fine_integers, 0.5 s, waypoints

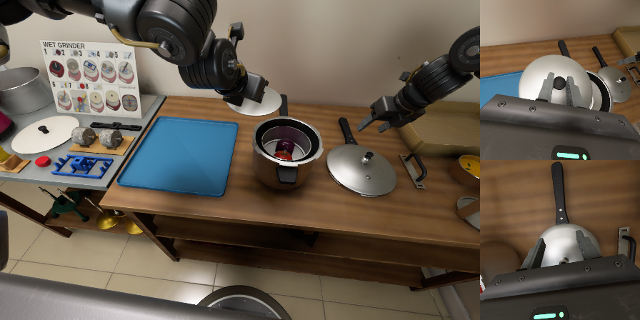R 656 -339 119, 32 13 -94, 13 -99 -9, 60. L 584 33 255, 72 -32 -62, -42 -91 -2, 24. Base. Head 8 49. Camera 127 10 521, 65 9 -76, 13 -99 0
65616,-33942,11914,-29844,-1761,-5073,6019,58394,3338,25467,26126,-5835,12796,2361,0,0,0,1323,8618

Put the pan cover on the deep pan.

69856,-33015,8509,-31318,-339,-2235,6018,55854,-6164,18542,25316,-7362,12382,0,-4,-1,3,1320,8619
